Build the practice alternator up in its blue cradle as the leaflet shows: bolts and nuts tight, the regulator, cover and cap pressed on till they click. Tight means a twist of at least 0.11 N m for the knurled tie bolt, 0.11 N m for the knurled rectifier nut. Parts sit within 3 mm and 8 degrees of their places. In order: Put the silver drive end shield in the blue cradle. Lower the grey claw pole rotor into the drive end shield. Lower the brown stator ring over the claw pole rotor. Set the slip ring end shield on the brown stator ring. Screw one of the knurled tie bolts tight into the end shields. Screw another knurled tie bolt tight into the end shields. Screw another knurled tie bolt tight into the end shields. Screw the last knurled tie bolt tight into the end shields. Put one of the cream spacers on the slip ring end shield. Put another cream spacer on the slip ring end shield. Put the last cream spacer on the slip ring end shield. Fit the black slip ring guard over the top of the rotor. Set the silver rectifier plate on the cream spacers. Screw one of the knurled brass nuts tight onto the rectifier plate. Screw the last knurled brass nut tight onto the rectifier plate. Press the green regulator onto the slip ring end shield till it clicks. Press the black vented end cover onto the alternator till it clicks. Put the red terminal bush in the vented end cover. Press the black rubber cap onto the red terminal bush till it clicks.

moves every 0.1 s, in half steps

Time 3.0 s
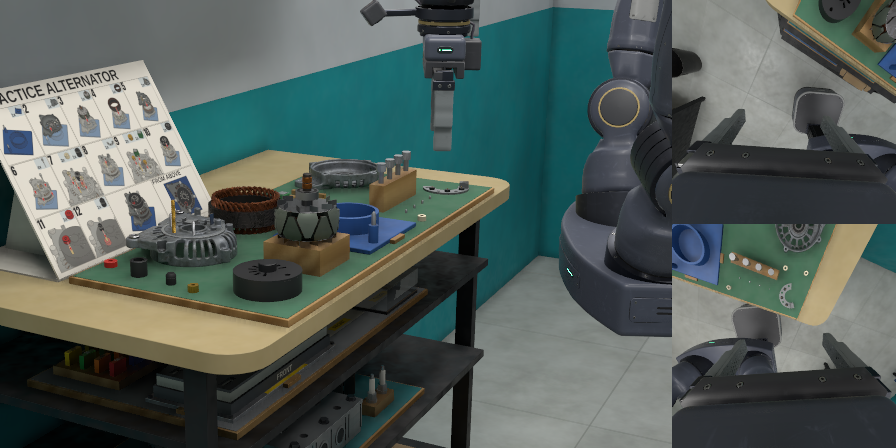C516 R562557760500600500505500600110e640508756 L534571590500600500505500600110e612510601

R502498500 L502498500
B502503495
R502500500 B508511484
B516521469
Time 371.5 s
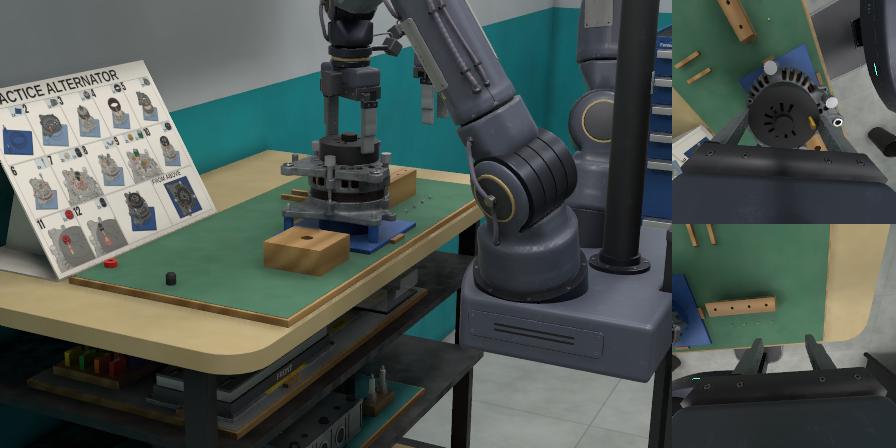C516 R547597758499600500546500589060e614508728 L507596697500600500553500415097e523515623

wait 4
L502498500500500500514
L502498500500500500509
hold
hold
hold
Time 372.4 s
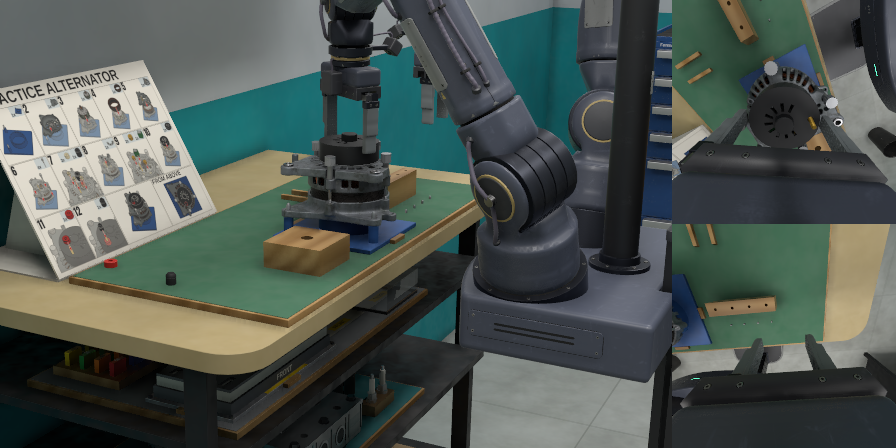C516 R547597758499600500546500589060e614508728 L507596697500600500553500415106e523515623

hold
L502490498
L502468498
L493450493500496500460
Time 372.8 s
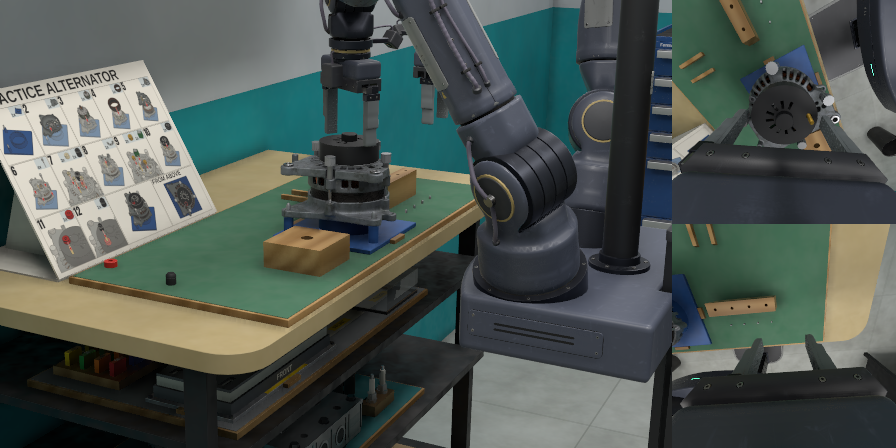C516 R547597758499600500546500589060e614508728 L507592697500600500553500415099e523515622

L474446483500486500460
L450462472500476500460
L431496460500466500460
L418522453500460500468
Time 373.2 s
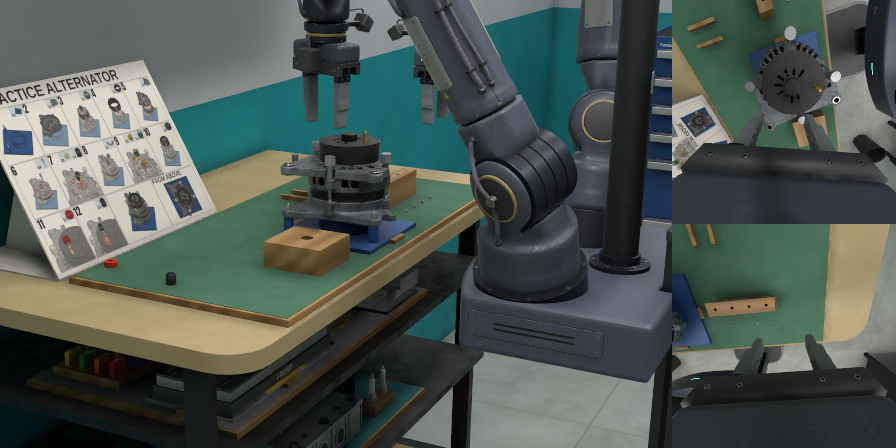C516 R547597758499600500546500589060e614508728 L495587690500600500569500428052e523514619

L412532452500456500500
L414534454500456500500
L416534454500458502500
L416534452500458502500
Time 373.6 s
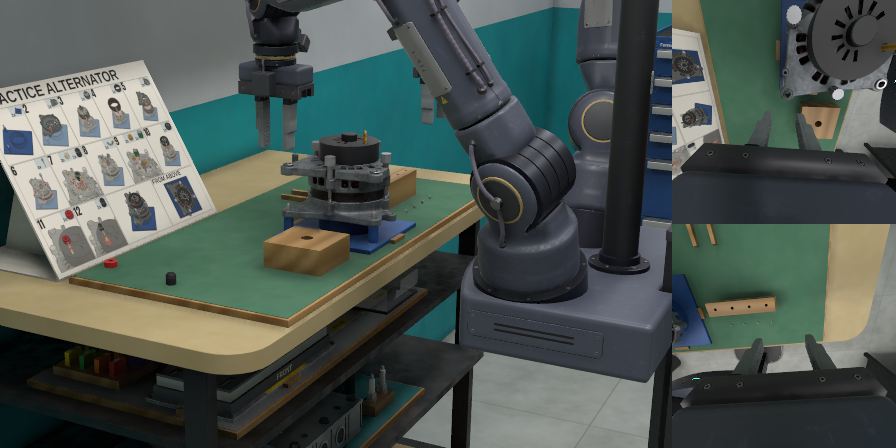C516 R547597758499600500546500589060e614508728 L476595680500600500589500453034e519517617

L414534452500458500500
L412536452500458500500
L414534454500458502500
L414534452500456502500
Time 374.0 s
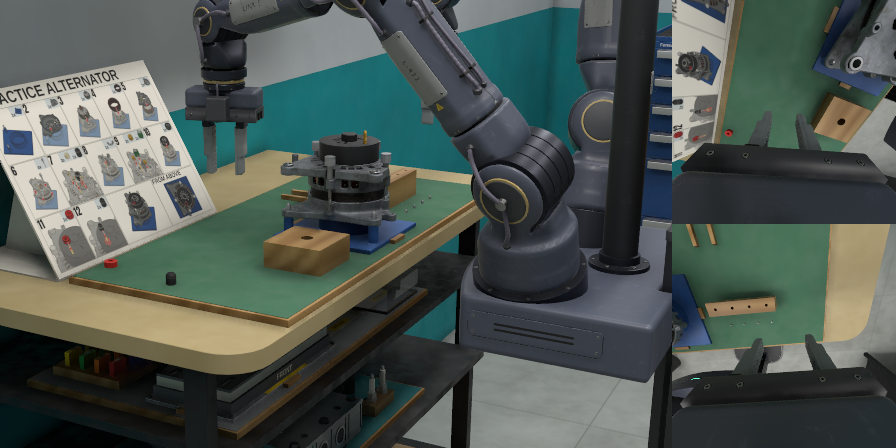C516 R547597758499600500546500589060e614508728 L457602670500600500599500484034e512522617

L414534452500458500500
L412536452500458500500
L416534454500458502500
L414534452500456502500
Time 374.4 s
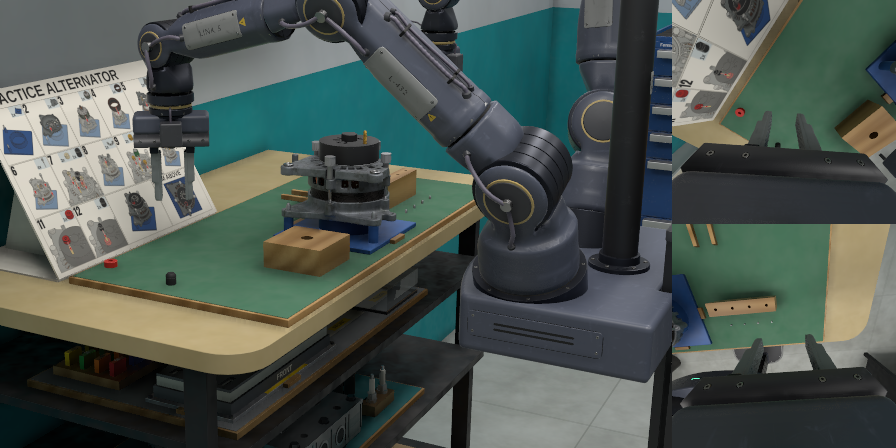C516 R547597758499600500546500589060e614508728 L438610660500600500599500516034e503530619

L414534454500458502500
L418536455498460500500
L425536459500462500500
L440536467500470502500
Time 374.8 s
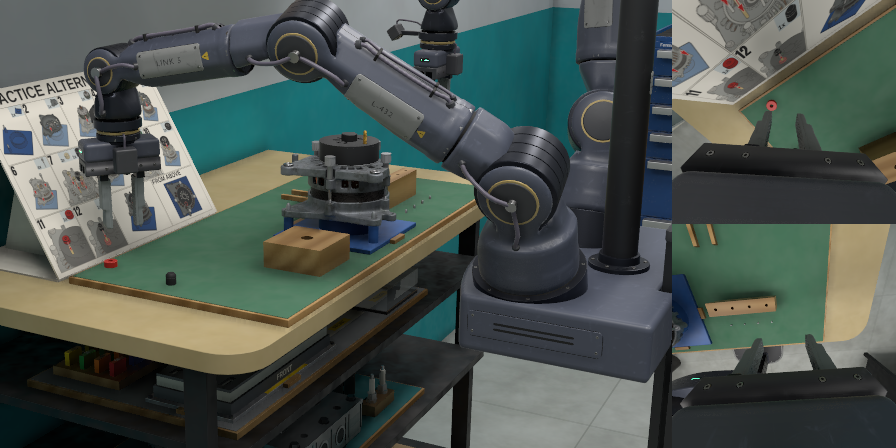C516 R547597758499600500546500589060e614508728 L421618651501600500590500544034e493544621

L465534478500482502500
L487528491500492502500
L498514498
hold
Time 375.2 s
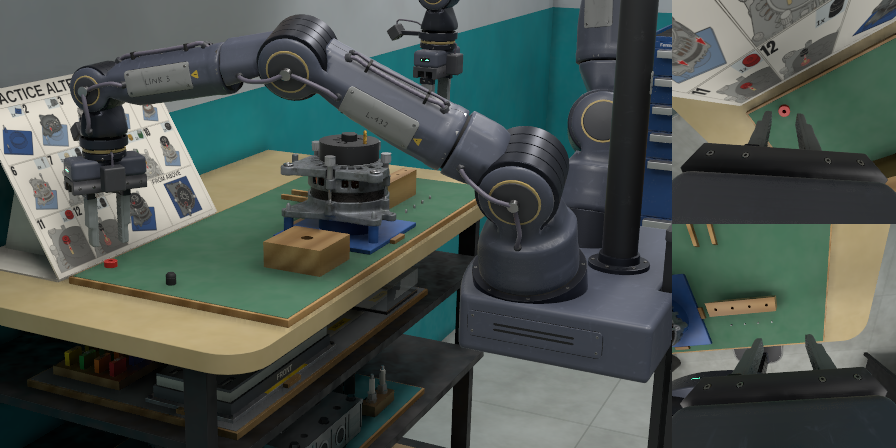C516 R547597758499600500546500589060e614508728 L417623649500600500587500549034e490550622

hold
L504514498
L504530498
L504534498
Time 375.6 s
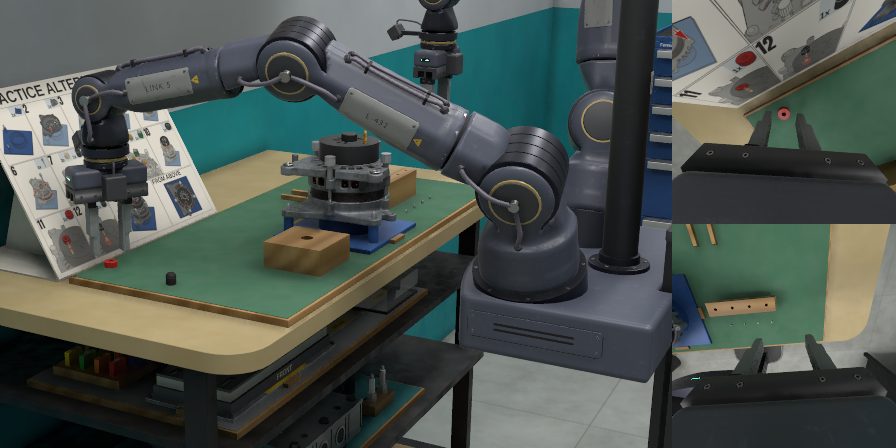C516 R547597758499600500546500589060e614508728 L418628649500600500587500549034e489550622

L502524500
L502518500
L502514500
L502508500
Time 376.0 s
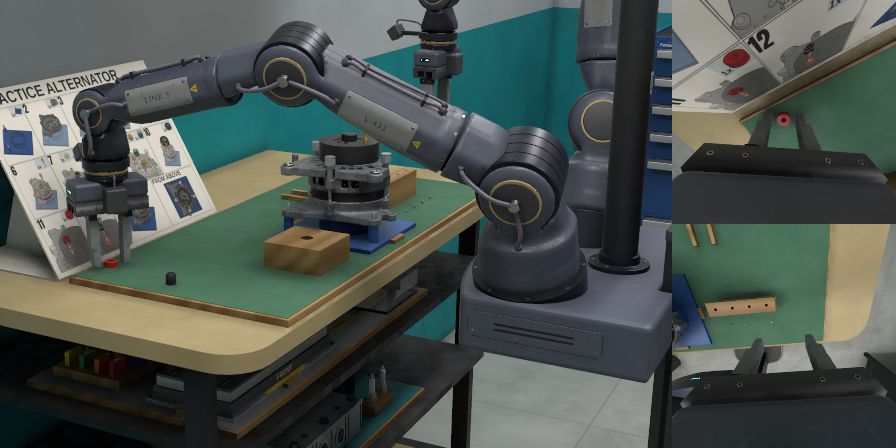C516 R547597758499600500546500589060e614508728 L418632649500600500587500549034e489552622

hold
hold
L502496498500500500466
hold
L502498500
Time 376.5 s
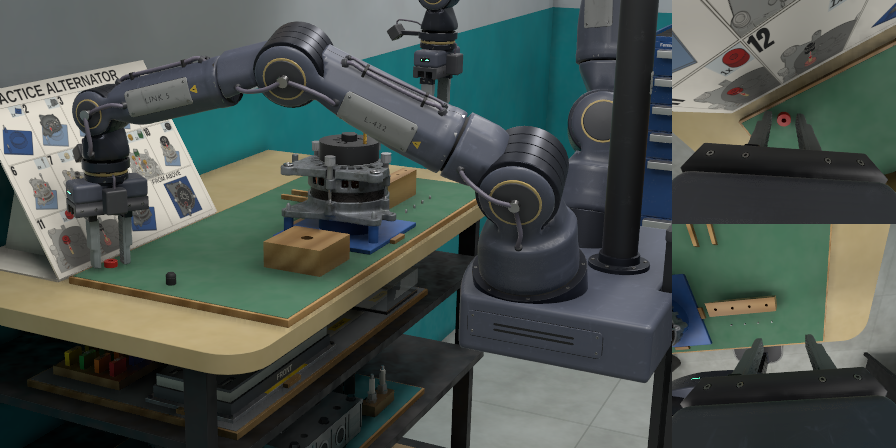C516 R547597758499600500546500589060e614508728 L418632649500600500587500549034e489552622

hold
hold
hold
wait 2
L510474503
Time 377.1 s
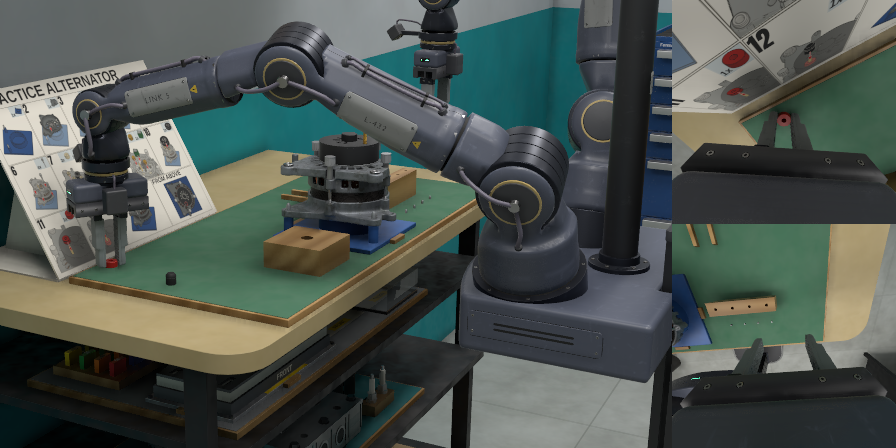C516 R547597758499600500546500589060e614508728 L418632649500600500587500549019e489552622

L523450507
L553442520
L580450533
L595450539
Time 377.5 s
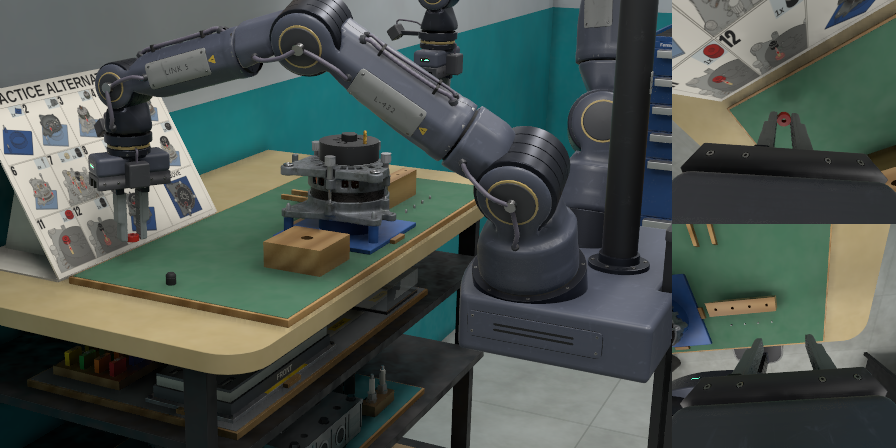C516 R547597758500600500546500589060e614508728 L428621654499600500587501549019e496539621

L595452539
L597452539
L597452539
L597452539
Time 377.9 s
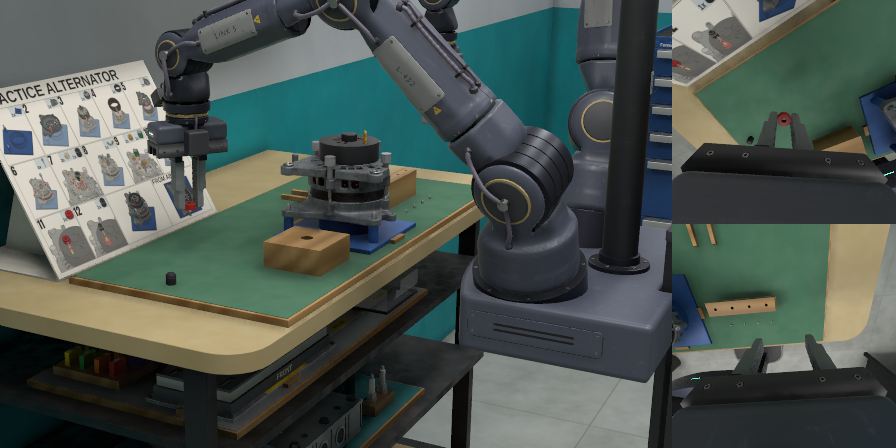C516 R547597758500600500546500589060e614508728 L449611662499600500587501549019e509525619

L595454539
L595454539
L597452541
L595452539
